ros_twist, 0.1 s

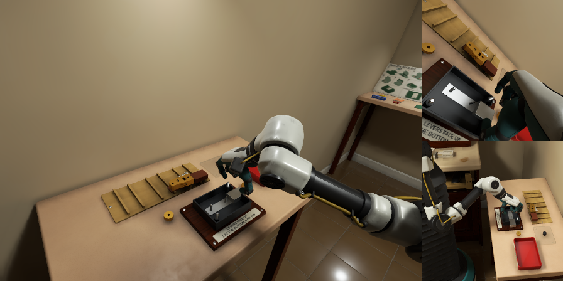R 385 -394 938, -5 -13 -99, 90 -43 1, 33, tips 16 13 113, 16 79 111, 7 43 74, -10 40 66, -22 40 59. Base. Camera 276 65 1313, 33 -82 -47, -90 -42 9

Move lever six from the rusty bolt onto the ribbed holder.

twist: {linear: {x: 0.036, y: 0.006, z: -0.002}, angular: {x: 0.04, y: -0.03, z: 0.00}}
gripper: {position: 0.023}
thumb: {thumb_x: 0.000, thumb_y: 0.000, thumb_z: 0.000}
index: {index_x: 0.000, index_y: 0.000, index_z: 0.000}
middle: {middle_x: 0.000, middle_y: 0.000, middle_z: 0.000}
ring: {ring_x: 0.000, ring_y: 0.000, ring_z: 0.000}
little: {little_x: 0.000, little_y: 0.000, little_z: 0.000}
cmd_vel: {linear: {x: 0.000, y: 0.000}, angular: {z: 0.00}}
